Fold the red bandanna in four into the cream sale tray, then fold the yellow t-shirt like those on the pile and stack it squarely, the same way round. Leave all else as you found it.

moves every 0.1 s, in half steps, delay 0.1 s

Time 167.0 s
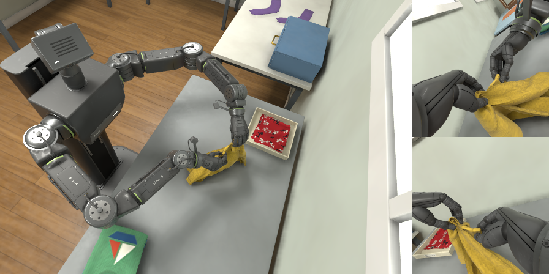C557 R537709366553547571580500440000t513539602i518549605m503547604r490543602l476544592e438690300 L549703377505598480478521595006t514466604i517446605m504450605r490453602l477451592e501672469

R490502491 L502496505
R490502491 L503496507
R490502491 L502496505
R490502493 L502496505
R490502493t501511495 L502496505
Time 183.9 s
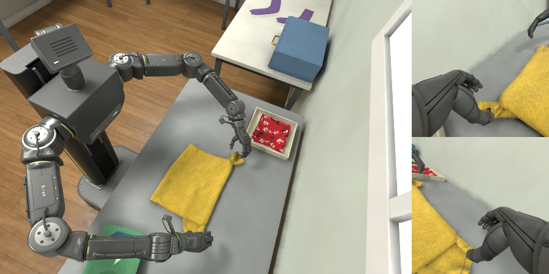C557 R517730293522592532597479492055t512505604i518573605m503573606r489574602l477575592e411681280 L559730382486592463437521575055t513495604i518427605m503427605r489427602l477425592e500686470

hold
hold
hold
R470494526492508506500t500501501r500499500 L464494503509492496500t500499500r500501500
R443494549486516513500l500499500 L431492506519484494500t500498500l500501500
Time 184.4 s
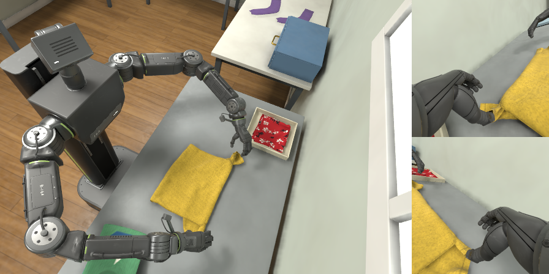C557 R517728293522592532598480491055t512505604i518573605m503573606r489574602l477575592e411680280 L559728383486592463437520575055t512495604i518427605m503427605r489426602l477425592e500684471

R420492570480520515500 L404492510525480493500t500499500i500501500m500501500l499499500
R412492574479522518500r500499500l500499500 L394492512525478493500t500499500m500500501r500501500l500501500
R413494575479524518500t501505500i500498500m500499500 L395496509526478495500m500501500
R416498572479524518500t500500499i500499500 L398498508525476493500t500499500r500501500l500502500
R417502569480522515500t500501500i500499500r500499500 L401502509524478494500i500501500e495478504
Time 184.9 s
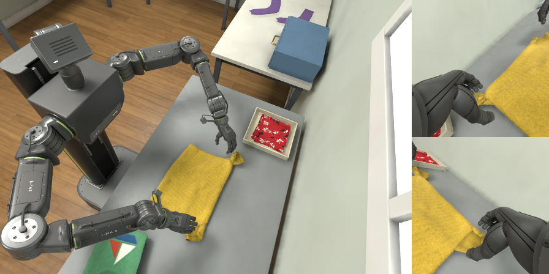C557 R501727306514598517597489479052t513508605i518572605m503572606r489572602l477574592e403669278 L540727385495598479428511568053t513494604i518428605m503428605r489428602l477426592e497673479

R416510568484520514500t500506500i500495500m500497500l500499500 L402508510520480496500
R416520568487518515500t500501500i500499500m500499500 L402518510519484498500i500501500m500501500
R418530567488518516500r500499500e519500505 L403532512520484500500t500499500m499500500r500501500l500501500
R418542567488516516500t500497500e533502510 L405542511520486500500i500501500m500501500
R422546561489516516500 L408546510519486498500
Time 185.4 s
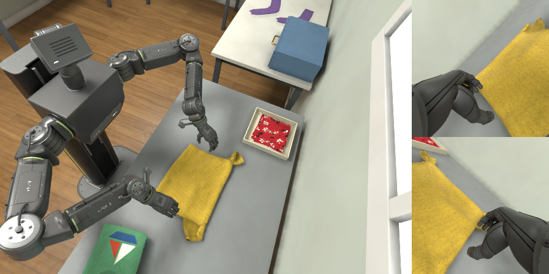C557 R484731320506600505594496467048t512509605i518570605m503571606r489571602l477573592e402668278 L520731388499600493419504559052t513493604i518429605m503429605r489428602l477427592e497671480

R442536543492512512500 L433534508513490499500
hold
hold
R495502504
hold
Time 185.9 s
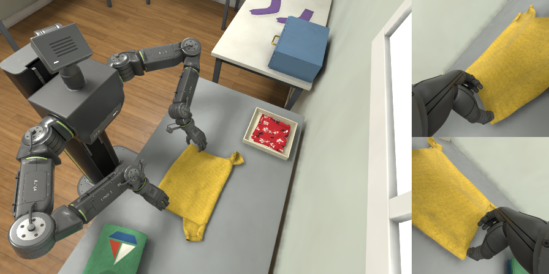C557 R475736326500600500592500461050t512508605i518570605m503571606r489571602l477573592e407669279 L510736389500600499416501554051t513492604i518429605m503429605r489429602l477428592e499673476

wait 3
R496500502
hold
hold
R498500501
hold
hold
R500518500 L498518501
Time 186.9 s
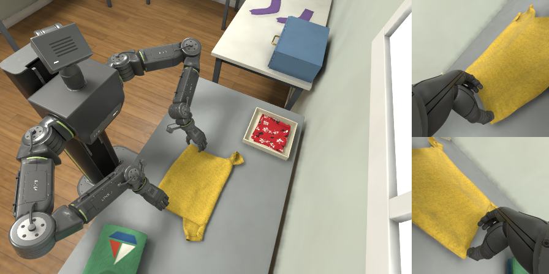C557 R475736326500600500592500461050t512508605i518570605m503571606r489571602l477573592e407669279 L510736389500600499416500555051t513492604i518429605m503429605r489429602l477428592e499673476

R500534500 L498534501
R500544500 L499546503
R499544503 L499546503e504520489
R499538503 L496538502
R499530503 L496528502
